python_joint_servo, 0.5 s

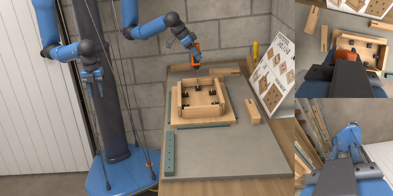R joints -20 -18 124 0 -106 50, 306 -134 167, 0 0 -100, -50 -87 0, 40. L joints 20 -17 129 -19 -88 37, 364 393 229, 26 43 -86, 86 -51 0, 46. Torso joints 831. Base. Camera 1602 -407 753, -83 33 -44, 43 89 -13
right.servo_j([-0.348, -0.315, 2.162, -0.001, -1.843, 0.870])
right.gripper.move(0.040)
left.servo_j([0.342, -0.290, 2.245, -0.329, -1.534, 0.637])
left.gripper.move(0.046)
torso.move(0.831)
base.move(0.000, 0.000, 0.000)

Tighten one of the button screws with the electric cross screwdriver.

right.servo_j([-0.352, -0.310, 2.158, -0.002, -1.845, 0.873])
left.servo_j([0.345, -0.293, 2.208, -0.328, -1.495, 0.647])
left.gripper.move(0.036)
